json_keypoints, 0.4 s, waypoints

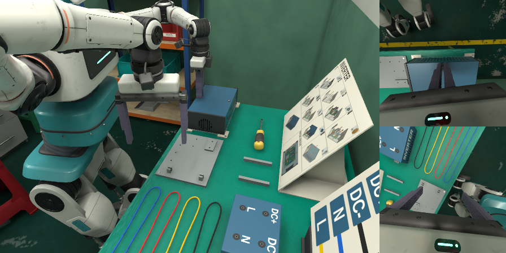R 328 -186 188, 0 0 -100, -100 -7 0, 128. L 409 237 95, -1 0 -100, 12 99 0, 8. Base. Camera 474 -690 579, -10 82 -57, 99 10 -3
{"right": {"points": [328.1, -186.2, 308.4, 402.0, -180.4, 188.5, 254.4, -191.0, 188.3]}, "left": {"points": [409.6, 236.4, 214.9, 410.4, 250.7, 94.9, 407.1, 223.0, 94.8]}, "base": [0.0, 0.0, 0.000]}

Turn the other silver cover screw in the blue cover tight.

{"right": {"points": [328.0, -186.1, 308.6, 401.9, -180.4, 188.6, 254.3, -191.0, 188.5]}, "left": {"points": [409.3, 236.9, 216.0, 421.1, 251.1, 96.0, 396.6, 222.3, 96.1]}}
